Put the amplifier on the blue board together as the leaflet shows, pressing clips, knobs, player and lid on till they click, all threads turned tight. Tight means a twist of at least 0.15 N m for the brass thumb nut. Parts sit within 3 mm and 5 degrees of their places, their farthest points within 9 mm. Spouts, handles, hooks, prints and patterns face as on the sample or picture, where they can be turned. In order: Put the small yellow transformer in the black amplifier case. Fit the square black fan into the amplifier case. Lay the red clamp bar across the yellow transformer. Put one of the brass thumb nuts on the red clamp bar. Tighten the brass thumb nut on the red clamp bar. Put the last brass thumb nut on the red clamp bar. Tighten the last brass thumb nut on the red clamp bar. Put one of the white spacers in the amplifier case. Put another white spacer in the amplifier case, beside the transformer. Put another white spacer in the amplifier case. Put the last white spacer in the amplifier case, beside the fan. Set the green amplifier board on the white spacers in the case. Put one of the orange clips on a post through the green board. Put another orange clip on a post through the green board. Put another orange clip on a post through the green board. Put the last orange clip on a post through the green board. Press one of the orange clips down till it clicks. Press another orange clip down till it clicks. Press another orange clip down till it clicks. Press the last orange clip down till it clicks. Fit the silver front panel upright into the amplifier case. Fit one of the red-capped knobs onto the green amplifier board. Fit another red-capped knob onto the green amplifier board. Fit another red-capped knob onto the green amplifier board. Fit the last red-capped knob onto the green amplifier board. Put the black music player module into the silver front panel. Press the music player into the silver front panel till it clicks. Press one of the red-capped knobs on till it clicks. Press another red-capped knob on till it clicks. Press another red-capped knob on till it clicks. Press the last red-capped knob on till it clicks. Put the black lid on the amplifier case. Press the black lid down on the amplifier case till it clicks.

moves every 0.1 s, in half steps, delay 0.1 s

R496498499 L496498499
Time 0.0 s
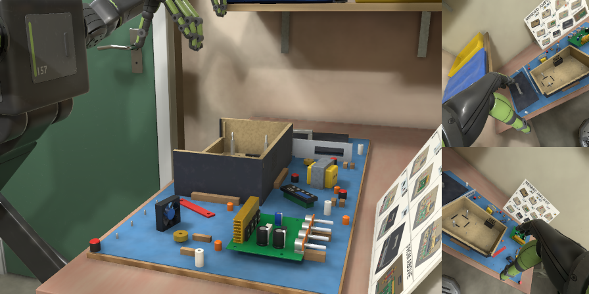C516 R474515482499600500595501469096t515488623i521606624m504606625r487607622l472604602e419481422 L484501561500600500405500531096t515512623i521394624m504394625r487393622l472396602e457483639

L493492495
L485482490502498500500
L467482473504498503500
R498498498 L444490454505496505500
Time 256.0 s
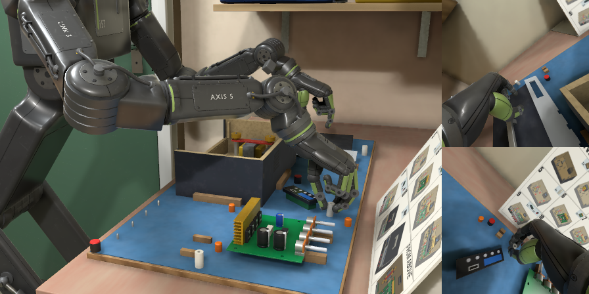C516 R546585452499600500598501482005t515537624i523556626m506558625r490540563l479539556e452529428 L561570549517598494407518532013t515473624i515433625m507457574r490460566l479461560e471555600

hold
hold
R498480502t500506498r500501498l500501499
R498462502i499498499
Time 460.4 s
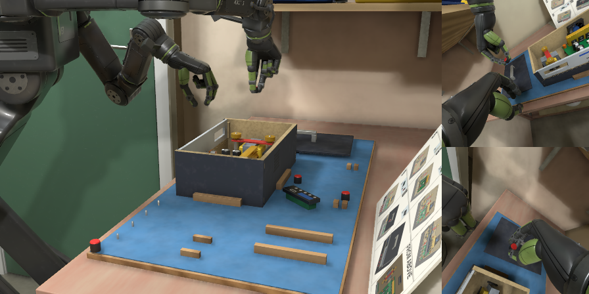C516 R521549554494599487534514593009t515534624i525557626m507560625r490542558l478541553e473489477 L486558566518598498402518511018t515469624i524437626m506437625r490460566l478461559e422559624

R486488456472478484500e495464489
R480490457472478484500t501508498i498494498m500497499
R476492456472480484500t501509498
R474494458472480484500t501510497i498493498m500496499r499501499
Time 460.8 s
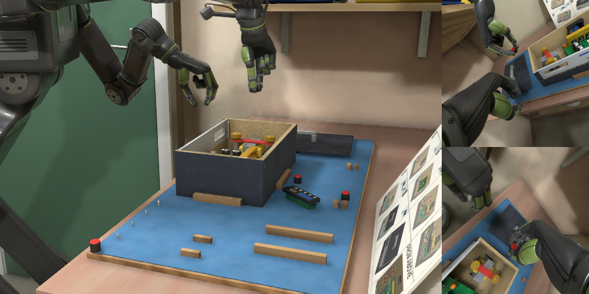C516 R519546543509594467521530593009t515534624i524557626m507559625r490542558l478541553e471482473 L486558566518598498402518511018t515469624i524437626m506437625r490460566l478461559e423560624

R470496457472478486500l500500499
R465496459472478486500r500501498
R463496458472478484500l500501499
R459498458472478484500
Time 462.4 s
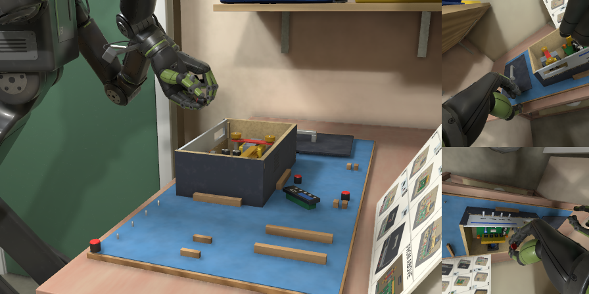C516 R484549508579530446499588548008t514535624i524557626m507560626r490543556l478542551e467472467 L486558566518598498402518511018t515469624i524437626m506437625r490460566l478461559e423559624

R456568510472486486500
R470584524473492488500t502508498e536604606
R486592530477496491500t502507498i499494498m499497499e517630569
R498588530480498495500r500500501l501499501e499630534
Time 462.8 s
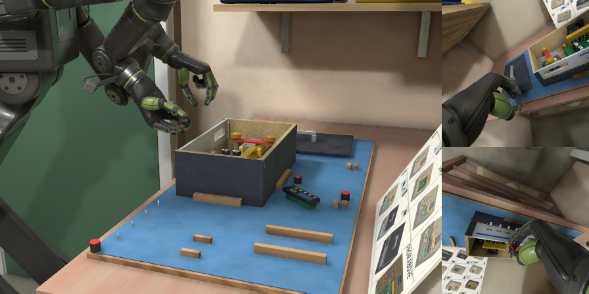C516 R477564511586511450505595529009t514535624i524557626m507559626r490543556l478542551e474493487 L486558566518598498402518510018t515469624i524437626m506437625r490460566l478461559e423560624

R507574521486500498500e488604512
R513550510492500499500t502509498e489566494
R514526502496500499500i498493498m500496498e490538484
R508508501t502510497l500500499e496514487
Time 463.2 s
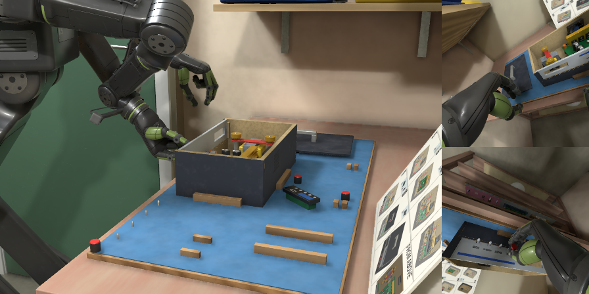C516 R478578515586504449507598520008t514535624i525557626m506559626r490543557l478541552e472510488 L486558566518598498402518511018t515469624i524437626m506437625r490460566l478461559e423560624

Rr500500499l500501499
hold
Rt501507498i498494498m500498499
Rr500500501l500499501
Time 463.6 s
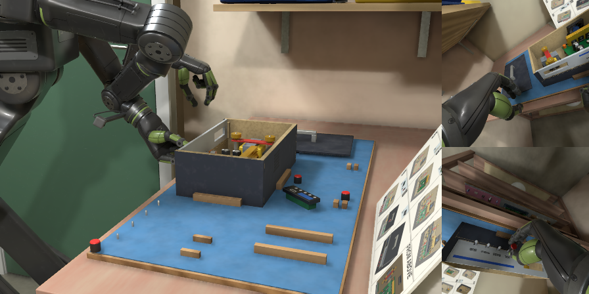C516 R479579515586504449507598520008t514535624i524557626m506559625r490543556l478542551e472510487 L486558566518598498402518511018t515469624i524437626m506437625r490460566l478461559e422559624

R500496498e497506492
Ri499494498e496510485
R502496498500498500500e496508483
R507496497e496504485
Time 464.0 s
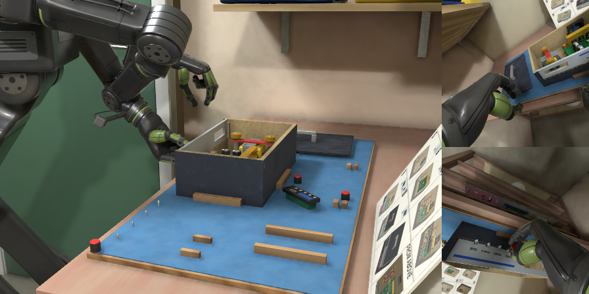C516 R480578515586504449507598520008t514535624i524557626m506559625r490543558l478541552e471511485 L486558566518598498402518511018t515469624i524437626m506437625r490460566l478461559e423560624

R511498495
R511498495
R509498495
R507498497
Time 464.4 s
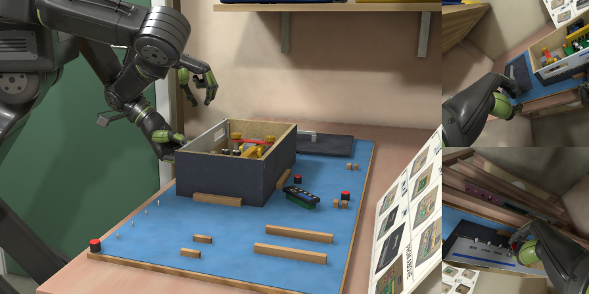C516 R482578514586505450506598520008t514535624i525557626m506559625r490543558l478541552e471511483 L486558566518598498402518511018t515469624i524437626m506437625r490460566l478461559e423559624

hold
hold
Rl501500501
Rt502508498
Ri498494498m500497499l501500500
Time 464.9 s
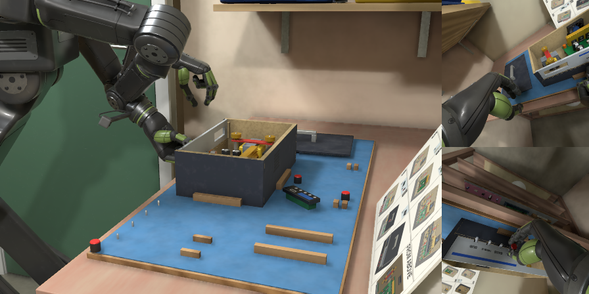C516 R483578514586505450506598520008t514535624i525557626m506559625r490543558l479541553e471511482 L486558566518598498402518511018t515469624i524437626m506437625r490460566l478461559e422559624

R504498499
R507498497t501505499i499496499m500498500
Rt500501500i500499500m500499500
R500498498500500498500t500498500i500502500m500502500
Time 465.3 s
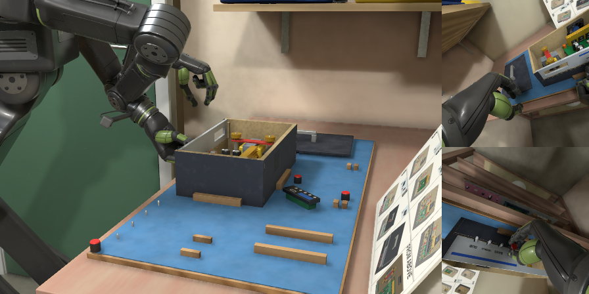C516 R483578514586505450506598520009t514534625i524557626m506559626r490543558l479541552e471510482 L486558566518598498402518511018t515469624i524437626m506437625r490460566l478461559e422559624

Rt500496500i500504500m500505500
Rt500493500i501512500m500508500r500499501l500500501
Rt501495500i500509499r500500502l500499504
Rt501498500i499504499m500502500r500497504
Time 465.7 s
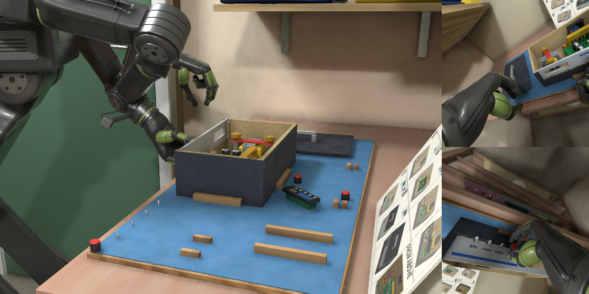C516 R484579513586504450507598520024t514528625i525567626m506567625r490542559l479540554e471510482 L486558566518598498402518510018t515469624i524437626m506437625r490460566l478461559e423559624

Rm500499500r500497504l500500502
R494498501i499499500r500498504l500500502
R485498506i500499500
R483498508t500498500i500502500m500502500r500500502l500500502
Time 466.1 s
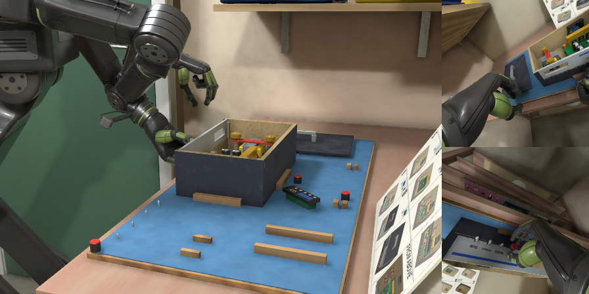C516 R482578514586504450507598520023t515528625i524566626m506566625r490539564l478540557e471511482 L486558566518598498402518511018t515469624i524437626m506437625r490460566l478461559e423559624

R487498504i500502500
Rr500501501l500500501
Rr500501501l501499501
R496496501
R488492502
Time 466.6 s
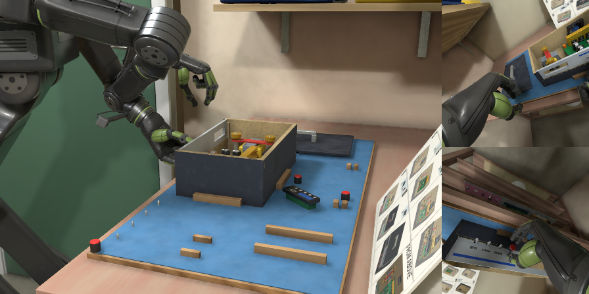C516 R481578514586504450507598520027t514526625i524568626m506568625r491540565l479539559e471512483 L486558566518598498402518511018t515469624i524437626m506437625r490460566l478461559e423559624

R478482499502502500500
R471464490506504503500
R473446476510508503500
R479436463516516504500
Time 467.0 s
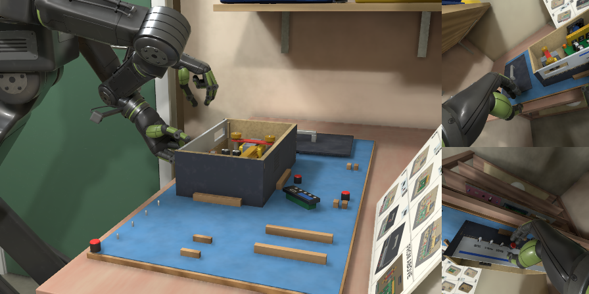C516 R476573513585507448506597523027t514526625i524568626m506568625r491540566l479539559e471509479 L486558566518598498402518511018t515469624i524437626m506437625r490460566l478461559e422559624

R490436454522522505500
R502448456525524506500
R510460461527526506500
R515470464527526506500
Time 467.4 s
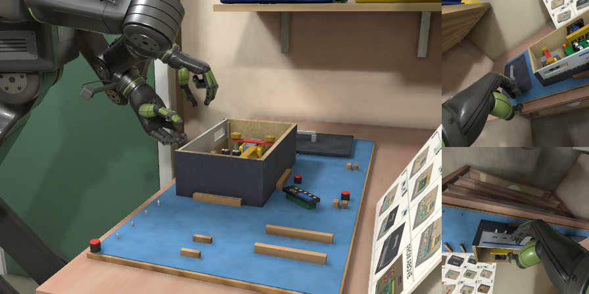C516 R475562504575520438507592538027t514526625i524568626m506568625r491540566l479539559e467500462 L486558566518598498402518511018t515469624i524437626m506437625r490460566l478461559e422559624

R521474467525526506500
R525478469525526506500
R528482472527526506500
R530484472527526506500e458476442
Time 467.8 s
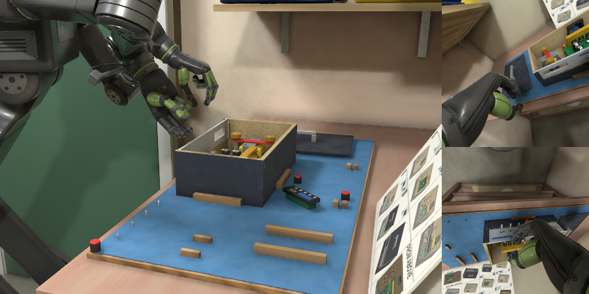C516 R480557496561537430511583554027t514526625i524568626m506568625r491540566l479539559e459495447 L486558566518598498402518511018t515469624i524437626m506437625r490460566l478461559e422559624

R532486472527524506500
R534486474529524506500
R534488474529524506500
R536488477527524506500
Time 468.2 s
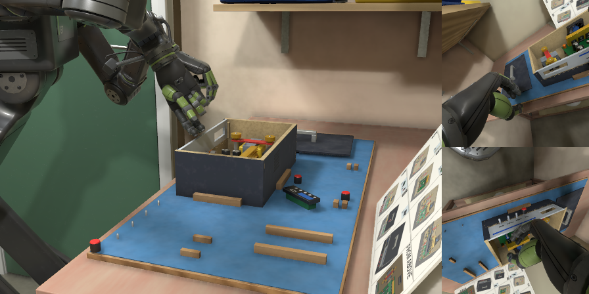C516 R487555490545555430519571568027t514526625i524568626m506568625r491540566l479539559e449492436 L486558566518598498402518511018t515469624i524437626m506437625r490460566l478461559e422559624

R537490479527524508500
R539490479529524508500
R539492479529524506500
R539492481527524506500
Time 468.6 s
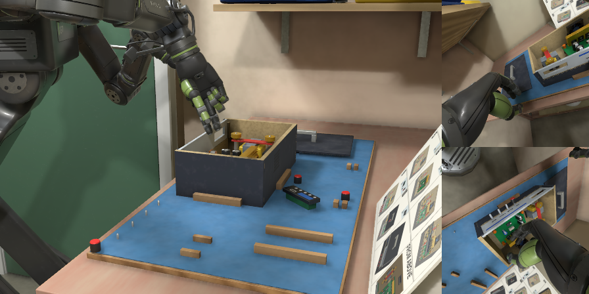C516 R495555485529572437529557577027t514526625i524568626m506568625r491540566l479539559e443491431 L486558566518598498402518511018t515469624i524437626m506437625r490460566l478461559e422559624

R541494484527524506500
R542494486527524506500
R542496486527524506500
R544494488527524506500
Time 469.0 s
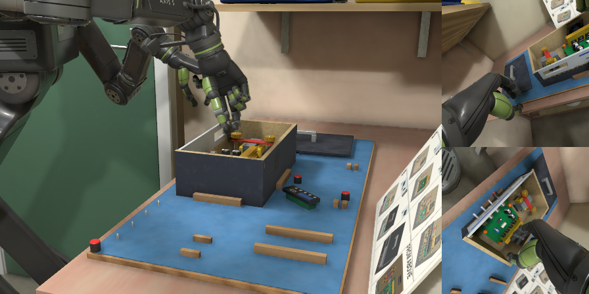C516 R503554482514585449541542581027t514526625i524568626m506568625r491540566l479539559e441492430 L486558566518598498402518511018t515469624i524437626m506437625r490460566l478461559e422559624

R542496490527524506500
R544498492529526508500
R544500492529526508500
R545500496527524506500
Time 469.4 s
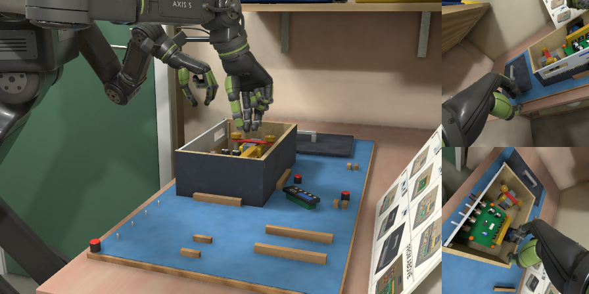C516 R513555480500594467555527579027t514526625i524568626m506568625r491540566l479539559e443494431 L486558566518598498402518511018t515469624i524437626m506437625r490460566l478461559e422559624

R545502498527524506500e516506512
R544504500527524506500
R544506502527524506500
R544508506527524506500
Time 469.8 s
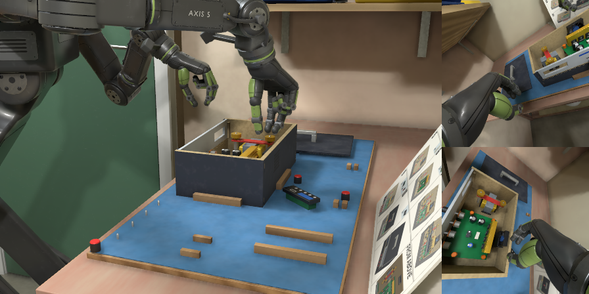C516 R523556480491599488568515572027t514526625i524568626m506568625r491540566l479539559e447496434 L486558566518598498402518511018t515469624i524437626m506437625r490460566l478461559e423560624

R543514510527524506500
R544520516527526506500
R541530522527526506500
R538542534525522506500
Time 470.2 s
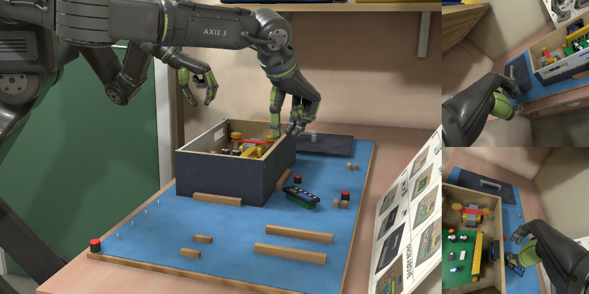C516 R532560483486598511580505560027t514526625i524568626m506568625r491540566l479539559e452502439 L486558566518598498402518511018t515469624i524437626m506437625r490460566l478461559e423560624

R533554539520518505500
R523568540514514502500
R512570532508508501500e515538534
R501560518e511528526
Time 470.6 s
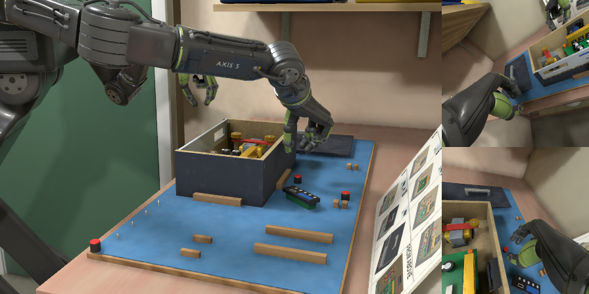C516 R538574492484595526586501550027t514526625i524568626m506568625r491540566l479539559e456511447 L486558566518598498402518511018t515469624i524437626m506437625r490460566l478461559e422560624

R499538508500502498500
R497518504
hold
hold
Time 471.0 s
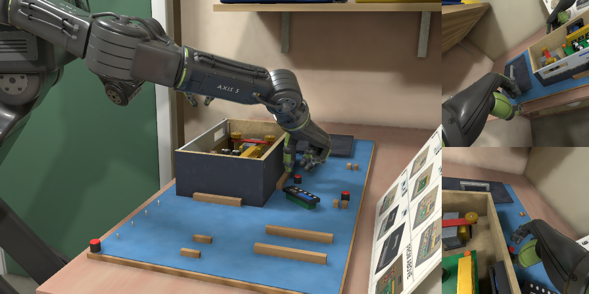C516 R539581493485595527587500549027t514526625i524568626m506568625r491540566l479539559e457514449 L486558566518598498402518511018t515469624i524437626m506437625r490460566l478461559e423560624

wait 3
R497496504
hold
hold
R500510502500500502500
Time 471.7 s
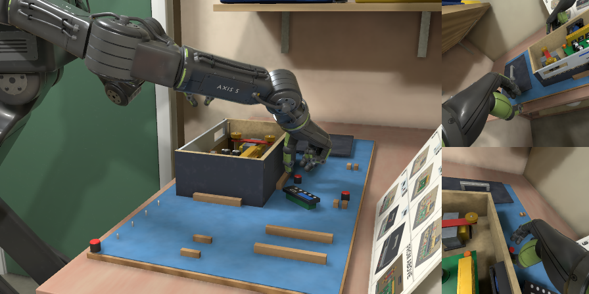C516 R539581493485595527587500549027t514526625i524568626m506568625r491540566l479539559e457514449 L486558566518598498402518511018t515469624i524437626m506437625r490460566l478461559e423560624

R500524500
R500526502
R498518500
R498510502498500500500
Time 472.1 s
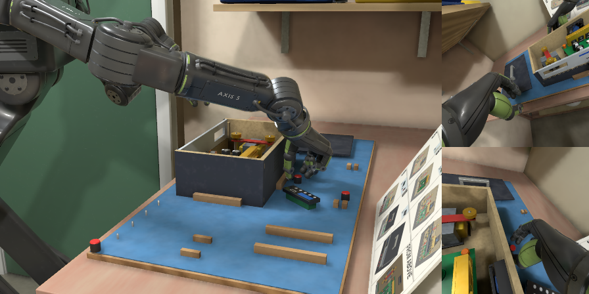C516 R539586493484595527587501549027t514526625i524568626m506568625r491540566l479539559e457517452 L486558566518598498402518511018t515469624i524437626m506437625r490460566l478461559e423560624

hold
hold
Rt501506500i500494500m500496501
hold
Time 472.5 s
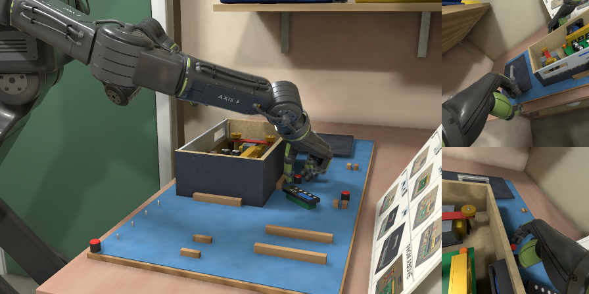C516 R539587493484595526587501549024t515527625i524567626m506567625r491540566l479539559e457517452 L486558566518598498402518511018t515469624i524437626m506437625r490460566l478461559e423560624

Rt500506500i500494500m500495500
Rt500505500i500494500m500494500
Rt500505500i500494500m500494500
Rt500505500i500494500m500494500
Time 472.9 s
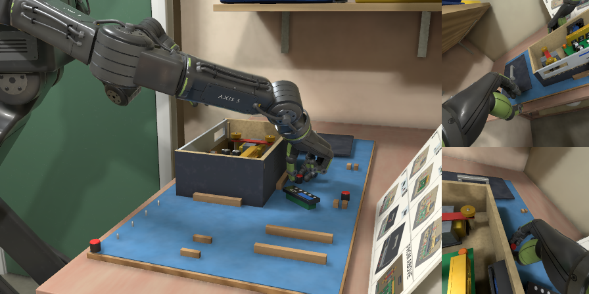C516 R540586493485595526587500549012t515534625i524559626m506563626r491540566l479539559e458517452 L486558566518598498402518511018t515469624i524437626m506437625r490460566l478461559e423560624

Rt500500499i500499499m500493499
Rt500500499m500493499
Rt501506499i499495499m500497499
Rt501512497i499493499m500497498r500500499l500500499
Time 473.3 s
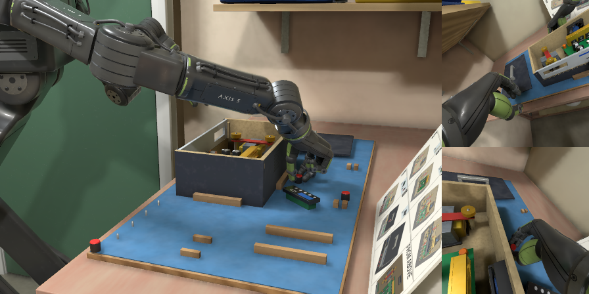C516 R540586493485595526587500549011t515533625i524558626m506559626r491540566l479539559e458517452 L486558566518598498402518511018t515469624i524437626m506437625r490460566l478461559e423560624

Rt501514496i499492498m500496497r500500497l500500497
hold
Rt501511497r500500497l501500497
Rm499495498r499500497
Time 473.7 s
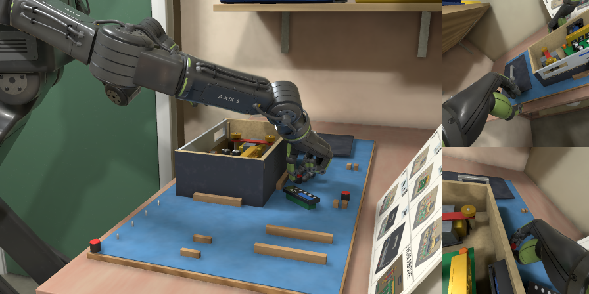C516 R539587493484595526587501549008t515535625i525557626m507560625r491540562l479539556e457517452 L486558566518598498402518511018t515469624i524437626m506437625r490460566l478461559e423560624

Rl500501498
R496498499r500500497l500500498
R496484499
R498466500r500501497l500501498
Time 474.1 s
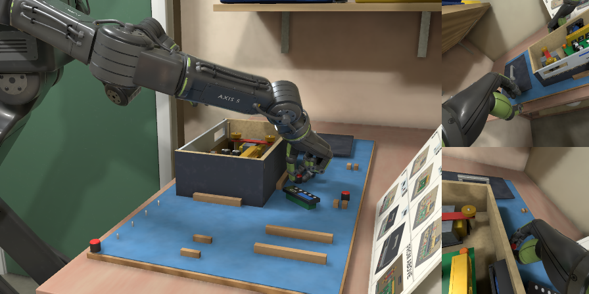C516 R539586493484595526587501549008t514535625i525557626m506559625r490540559l479539554e457516452 L486558566518598498402518511018t515469624i524437626m506437625r490460566l478461559e423560624

R498442502t502508498i498494498m500496499
R493426503500500498500r499502499
R489410505499502494500m500497499e487452464
R483406506497504490500r500501501l500500501e478446456
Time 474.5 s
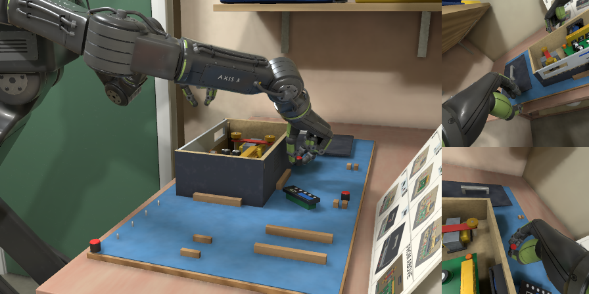C516 R539571493486596526587499549009t515534625i524557626m506559626r490542557l478541552e455509445 L486558566518598498402518511018t515469624i524437626m506437625r490460566l478461559e423560624

R469414508497504479500e465450447
R456432510496504471500
R448452513495506467500t501510497
R441468516495508467500
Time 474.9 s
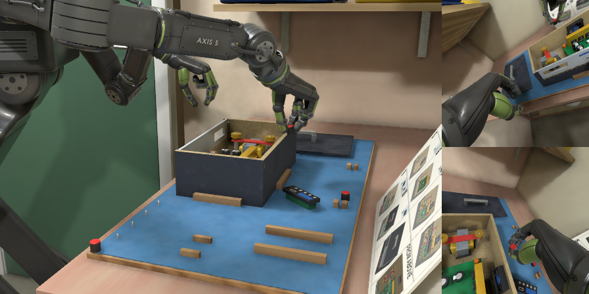C516 R532557495506597522588484545009t515534625i524557626m506559626r490542558l478541553e445499433 L486558566518598498402518511018t515469624i524437626m506437625r490460566l478461559e422560624

R439482520494506469500
R441488520494504469500t502510497e446526468
R439494520496506469500t502509498e445544474
R435496517495506467500t502510497e443548478
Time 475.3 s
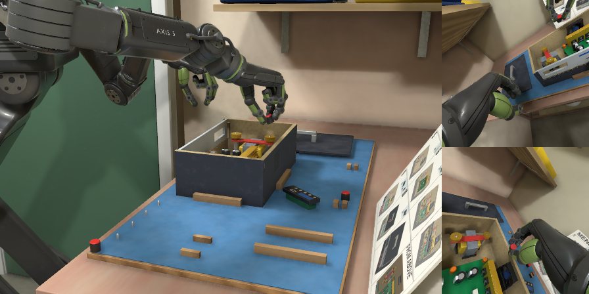C516 R520554498530594518584466543009t514535625i524557626m506559626r490542558l478541553e433503425 L486558566518598498402518511018t515469624i524437626m506437625r490460566l478461559e422559624

R433496517493506465500t502511497i498493498m500496498r500500499l500500499
R431496518493508465500r500501498l500501499
R428498520493508463500l500501498
R426500522493508461500
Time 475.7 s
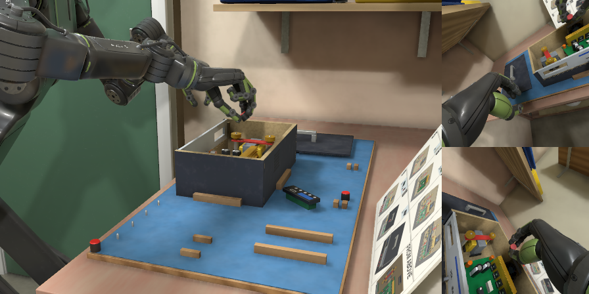C516 R505553501554584511574447541008t514535625i524557626m506559625r490543557l478542552e422511422 L486558566518598498402518511018t515469624i524437626m506437625r490460566l478461559e422559624

R425502520493506463500
R426504520493506463500
R428504520493508461500e479544509
R428506522493508461500e482548512
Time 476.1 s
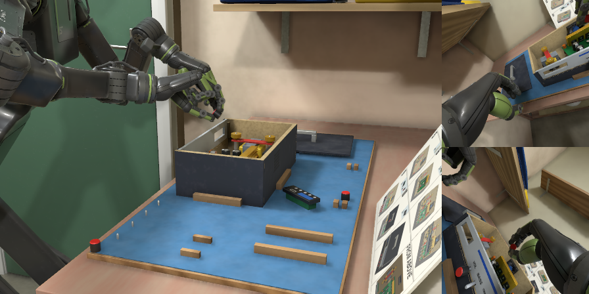C516 R490554505575566504559430540008t514535625i524557626m506559625r490543556l478542551e416520423 L486558566518598498402518511018t515469624i524437626m506437625r490460566l478461559e423559624

R430508520493506463500
R435512519493506463500
R439516520491508462500
R443524518491508462500
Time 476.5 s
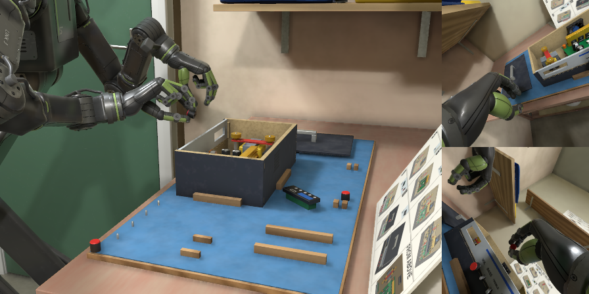C516 R477555509590543498539418542008t514535625i524557626m506559625r490543556l478542551e411531427 L486558566518598498402518511018t515469624i524437626m506437625r490460566l478461559e423559624

R452538513493508465500
R466554509495506467500
R485568504496504473500t502510497m500497499
R507580497496502483500t502509498i499494498l501500501
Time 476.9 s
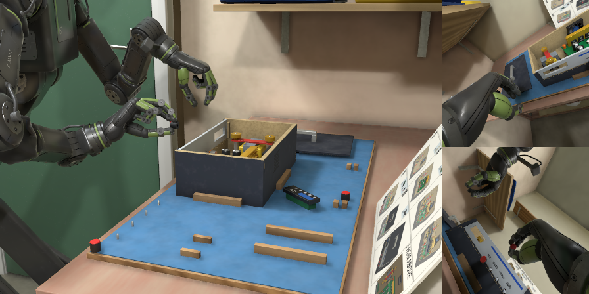C516 R469566510598519493521412544009t514535625i524557626m506559625r490543556l478542551e407543435 L486558566518598498402518511018t515469624i524437626m506437625r490460566l478461559e423559624

R523576491497502490500t502510497i499493497r500500501e514530532
R532552490t502511497
R527526492m500496499
R513510494i498494498m500497499r500500499
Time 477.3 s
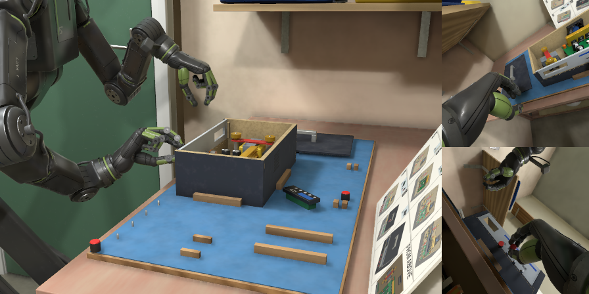C516 R475578508599514492517412544008t514535625i525557626m506559626r490543557l479542552e410548440 L486558566518598498402518511018t515469624i524437626m506437625r490460566l478461559e423559624

Rt502509497
Rr500499500
Rr500499501l500499501
R500498502
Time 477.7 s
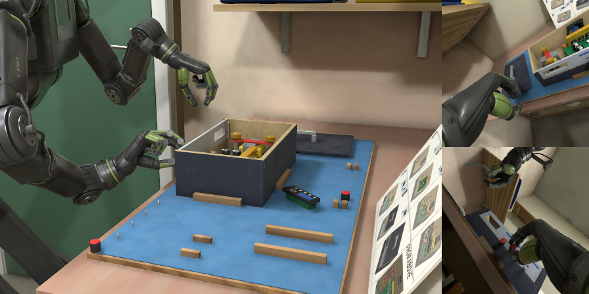C516 R475578507599515492517412544009t515535625i524557626m506559626r490542557l478541552e410548440 L486558566518598498402518511018t515469624i524437626m506437625r490460566l478461559e422559624

R501500504
R501502504498502498500
R504502503
R508500501
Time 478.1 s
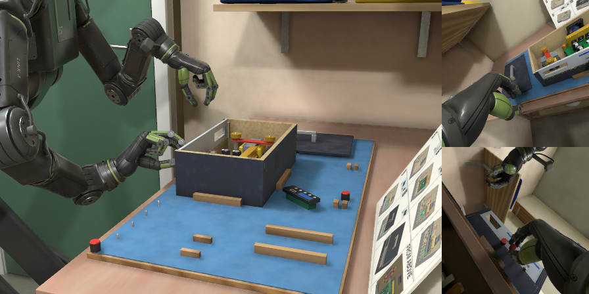C516 R476579508599514491517412545009t515535625i524557626m506559626r490542558l478541553e410549441 L486558566518598498402518511018t515469624i524437626m506437625r490460566l478461559e422559624

R514498498
R515498496
R511498495
R509498495t502510497
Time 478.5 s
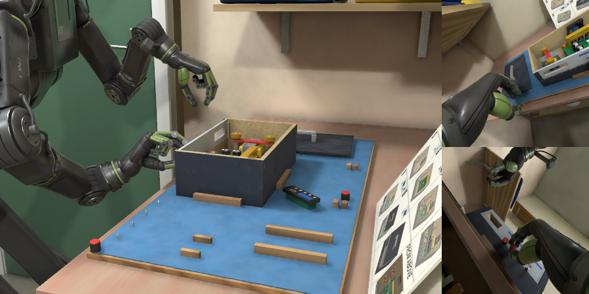C516 R478579507599514491517412545008t515535625i524558626m506559626r490542558l478541553e411548441 L485558566518598498402518511018t515469624i524437626m506437625r490460566l478461559e422559624

Rt502511497i498492498
Rt501511497m500496499r499501499l500501499
Ri498491497
Rr500501499
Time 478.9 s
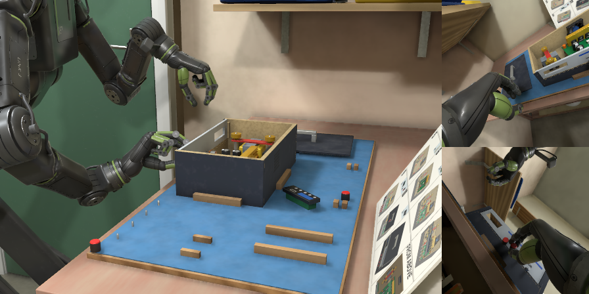C516 R478579507599514491517412545008t516536624i524558627m506559626r490543557l478542552e411548441 L485558566518598498402518511018t515469624i524437626m506437625r490460566l478461559e422559624

R504500499
R500500500
R496498501
R489498505t501508498i499493498m500497499
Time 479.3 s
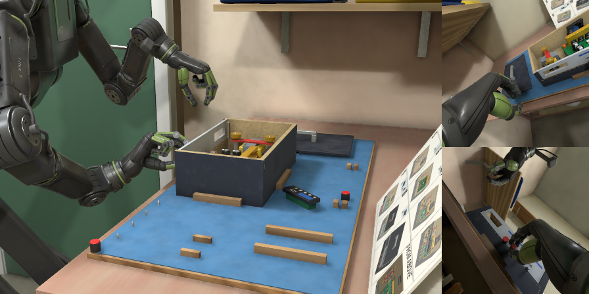C516 R478579507599514491517412545008t515535625i524557626m506559626r490543557l478542552e411548441 L486558566518598498402518511018t515469624i524437626m506437625r490460566l478461559e423559624

R489498505
Rr500499501l501499501
Ri498494498
hold
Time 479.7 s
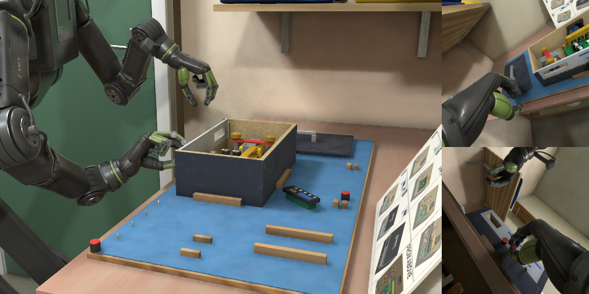C516 R477579507599514491517412545008t514535625i525557626m506560626r490542558l478541552e411549441 L486558566518598498402518511018t515469624i524437626m506437625r490460566l478461559e423559624

hold
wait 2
R498500502
hold
hold
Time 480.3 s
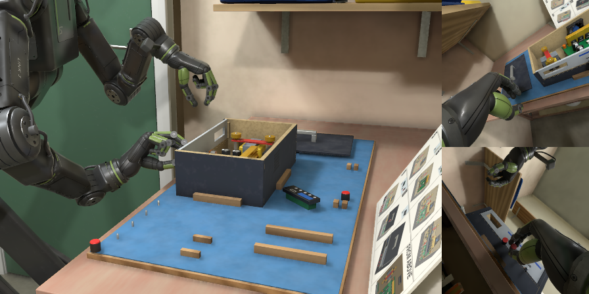C516 R477579508599514491517412545009t514535625i524557626m506559626r490542558l479541553e410549441 L486558566518598498402518511018t515469624i524437626m506437625r490460566l478461559e422559624

Rt503509497
hold
hold
R500498500500498498500
